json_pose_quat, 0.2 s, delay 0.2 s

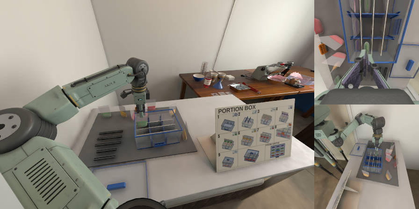R 662 -91 165, 0 3 -100, -99 16 0, 2. Base. Camera 238 -30 542, 75 -27 -60, -34 -94 0
{"arm": {"position": [0.662, -0.091, 0.165], "rotation": [0.010, -0.647, 0.762, 0.011], "gripper": 0.002}, "base": [0.000, 0.000, 0.000]}

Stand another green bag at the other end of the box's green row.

{"arm": {"position": [0.661, -0.091, 0.111], "rotation": [0.009, -0.647, 0.762, 0.010]}}
